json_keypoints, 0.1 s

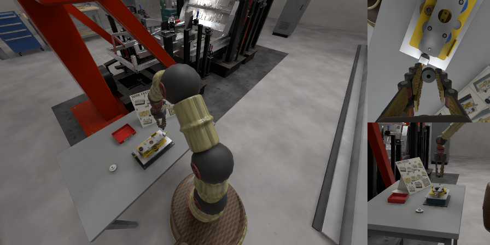R 575 -121 181, 0 0 -100, 86 52 0, 25. Base. Camera 34 140 922, 47 -42 -77, -66 -75 0
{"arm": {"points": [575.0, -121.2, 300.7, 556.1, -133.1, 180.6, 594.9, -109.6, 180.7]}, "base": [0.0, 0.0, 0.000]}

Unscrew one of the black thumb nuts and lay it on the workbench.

{"arm": {"points": [593.2, -158.3, 294.8, 574.2, -159.8, 174.8, 612.6, -157.6, 174.9]}}
